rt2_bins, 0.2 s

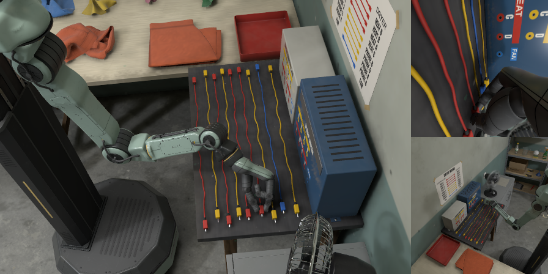R 691 -135 17, 18 -75 -64, 97 23 0, 0, tips 20 44 148, 21 71 151, 8 53 83, -13 49 74. Base. Camera 713 -761 1222, -16 58 -80, 98 17 -7

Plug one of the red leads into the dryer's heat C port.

0 128 128 129 128 128 128 255 128 128 128 128 128 128 128 128 126 128 128 126 128 128 128
